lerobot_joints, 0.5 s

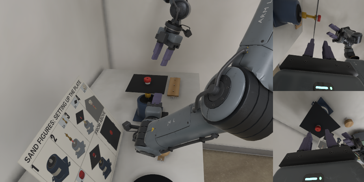R joints 73 38 -107 128 -64 -48 119, 353 -114 269, 36 13 -92, -75 63 -20, 46. L joints 23 38 -74 71 -22 60 -76, 336 61 183, 0 -100 6, 0 6 100, 30. Torso joints 633. Base. Camera 244 750 640, 21 -83 -51, -98 -21 -5
{"right_j1.pos": 72.9, "right_j2.pos": 38.5, "right_j3.pos": -106.6, "right_j4.pos": 128.3, "right_j5.pos": -64.4, "right_j6.pos": -47.8, "right_j7.pos": 119.3, "right_grip.pos": 48, "left_j1.pos": 22.7, "left_j2.pos": 37.9, "left_j3.pos": -73.7, "left_j4.pos": 70.6, "left_j5.pos": -22.0, "left_j6.pos": 59.8, "left_j7.pos": -76.0, "left_grip.pos": 32, "t1.pos": 632.6, "forward.pos": 0.0, "left.pos": 0.0, "turn_left.pos": 0.0}

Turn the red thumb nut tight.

{"right_j1.pos": 71.3, "right_j2.pos": 42.6, "right_j3.pos": -106.4, "right_j4.pos": 132.2, "right_j5.pos": -59.5, "right_j6.pos": -52.3, "right_j7.pos": 109.8, "right_grip.pos": 48, "left_j1.pos": 21.3, "left_j2.pos": 40.3, "left_j3.pos": -73.3, "left_j4.pos": 73.5, "left_j5.pos": -21.7, "left_j6.pos": 59.8, "left_j7.pos": -76.3, "left_grip.pos": 32, "t1.pos": 633.3, "forward.pos": 0.0, "left.pos": 0.1, "turn_left.pos": 0.0}
